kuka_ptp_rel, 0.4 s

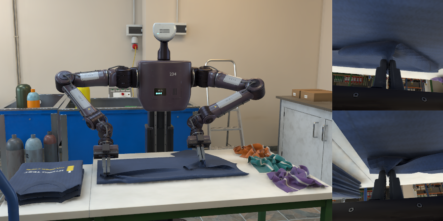R joints 82 85 -127 123 -1 -36 93, 466 -327 841, 70 0 -71, 0 100 0, 5. L joints 80 49 -128 134 -18 -77 132, 386 130 849, 71 0 -71, 0 100 -1, 4. Torso joints 726. Base. Camera 1970 -337 1349, -97 18 -16, 18 98 0

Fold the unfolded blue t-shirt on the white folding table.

R: PTP_REL {A1 -0.38, A2 -0.39, A3 -0.26, A4 -0.32, A5 0.79, A6 -0.01, A7 -0.21}
R: GRIP(6.3)
L: PTP_REL {A1 3.35, A2 -3.15, A3 -5.31, A4 -0.82, A5 2.08, A6 0.11, A7 2.90}
L: GRIP(5.5)
